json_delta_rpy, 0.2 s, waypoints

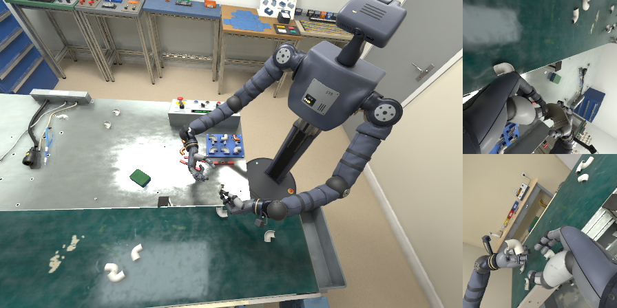R 613 -141 274, -23 97 -3, 95 22 -23, 41, tips 15 19 124, 24 75 126, 6 75 125, -10 40 66, -21 40 59. L 640 -31 272, 5 -100 8, -52 5 85, 0, tips 15 -40 124, 16 -52 126, 6 -43 69, -10 -41 61, -21 -40 55. Base. Camera 897 132 1011, -47 -30 -83, -68 72 13

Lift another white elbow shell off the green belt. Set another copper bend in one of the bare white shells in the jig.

{"right": {"position": {"x": 44.2, "y": 17.5, "z": 23.0}, "rotation": {"roll": 8.5, "pitch": -2.3, "yaw": -3.1}, "thumb": {"thumb_x": 0.1, "thumb_y": -0.4, "thumb_z": 0.0}, "ring": {"ring_x": 0.0, "ring_y": -0.1, "ring_z": 0.0}, "little": {"little_x": -0.6, "little_y": 0.1, "little_z": -0.5}}, "left": {"position": {"x": -0.4, "y": 0.5, "z": 0.2}, "rotation": {"roll": 0.2, "pitch": -0.1, "yaw": 0.1}, "thumb": {"thumb_x": 0.7, "thumb_y": -5.3, "thumb_z": -1.7}, "index": {"index_x": 1.4, "index_y": 6.1, "index_z": -1.7}, "middle": {"middle_x": 0.0, "middle_y": 0.0, "middle_z": 0.5}, "ring": {"ring_x": -0.2, "ring_y": 0.3, "ring_z": 0.8}, "little": {"little_x": -0.2, "little_y": 0.6, "little_z": 1.2}}, "base": {"forward": 0.2, "left": 0.0, "turn_left": 0.1}}
